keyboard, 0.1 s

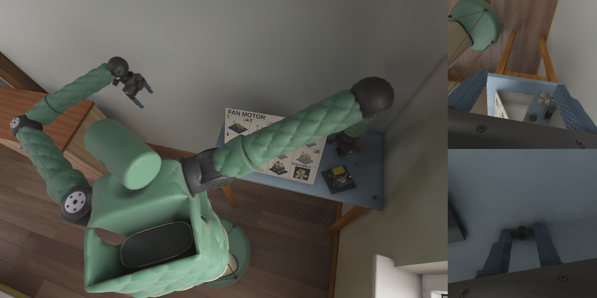R 449 1281 626, 0 100 0, -24 0 97, 31. L -543 913 825, 19 98 -7, 36 0 93, 90. Base. Camera 1296, -13 87 48, 99 15 0

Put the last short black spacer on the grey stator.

R> x20
